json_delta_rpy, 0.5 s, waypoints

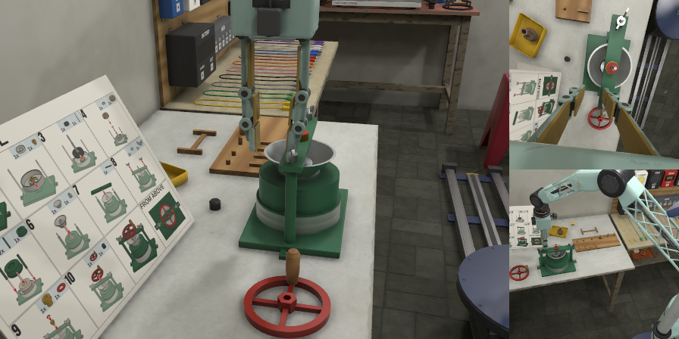R 703 656 190, 1 1 -100, -100 0 -1, 49. Camera 559 1462 517, 19 -88 -43, -98 -21 -1

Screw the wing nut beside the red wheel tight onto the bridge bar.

{"arm": {"position": {"x": -25.2, "y": 28.4, "z": 0.4}, "rotation": {"roll": -0.5, "pitch": 0.2, "yaw": 0.0}}}
